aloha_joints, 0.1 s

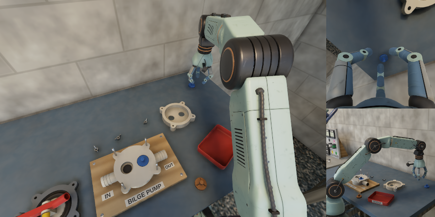R joints 24 32 60 5 76 -56, 546 -239 104, 2 -1 -100, 85 52 1, 45, tips 0 -31 146, 27 15 146, -27 15 146. Torso joints 156. Base. Camera 54 178 546, 62 -28 -73, -41 -91 0
[0.422, 0.557, 1.052, 0.081, 1.333, -0.978, 0.32, 0.000, -0.031, 0.146, 0.027, 0.015, 0.146, -0.027, 0.015, 0.146, 0.156, 0.000, 0.000, 0.000]

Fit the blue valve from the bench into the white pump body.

[0.416, 0.667, 0.874, 0.079, 1.393, -0.966, 0.32, 0.000, -0.030, 0.146, 0.027, 0.015, 0.146, -0.027, 0.015, 0.146, 0.156, 0.000, 0.000, 0.000]
